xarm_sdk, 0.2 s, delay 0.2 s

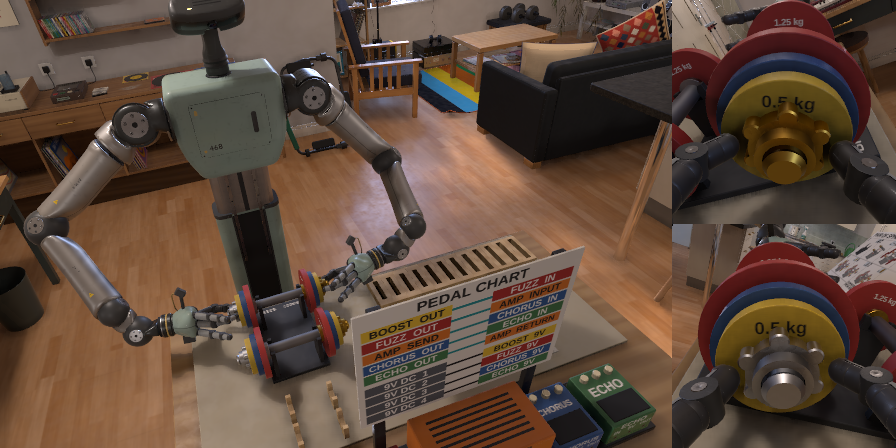R 406 -130 98, 7 100 -7, 91 -4 40, 54, tips 0 -37 145, 23 101 131, 0 35 146, -23 103 129. L 405 135 98, 10 -98 -15, -89 -2 -46, 55, tips 0 37 145, 23 -100 131, 0 -35 147, -23 -100 131. Base. Camera 1319 -76 980, -78 22 -59, 33 94 -8
right.set_servo_cartesian([405.5, -130.0, 98.3, 99.2, -65.9, 167.6])
right.set_gripper_position(364)
right.move_thumb(0.0, -36.6, 144.6)
right.move_index(23.0, 100.9, 130.8)
right.move_middle(0.0, 35.1, 146.4)
right.move_ring(-23.0, 102.6, 129.2)
left.set_servo_cartesian([405.3, 135.1, 97.6, -108.1, -60.8, -157.9])
left.set_gripper_position(368)
left.move_thumb(0.0, 37.0, 144.7)
left.move_index(23.0, -100.4, 131.2)
left.move_middle(0.0, -35.3, 146.7)
left.move_ring(-23.0, -100.1, 131.4)
base.move(0.0, 0.0, 0.0)

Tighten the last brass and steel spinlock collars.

right.set_servo_cartesian([405.3, -129.4, 98.5, 98.9, -65.9, 167.7])
right.set_gripper_position(225)
right.move_thumb(0.0, -25.1, 144.6)
right.move_index(23.0, 102.8, 129.0)
right.move_middle(0.0, 23.5, 146.4)
right.move_ring(-23.0, 102.6, 129.4)
left.set_servo_cartesian([405.3, 133.1, 98.0, -107.7, -60.7, -158.2])
left.set_gripper_position(216)
left.move_thumb(0.0, 24.6, 144.7)
left.move_index(23.0, -103.1, 128.6)
left.move_middle(0.0, -22.7, 146.7)
left.move_ring(-23.0, -102.7, 128.8)
base.move(-0.2, 0.1, 0.0)
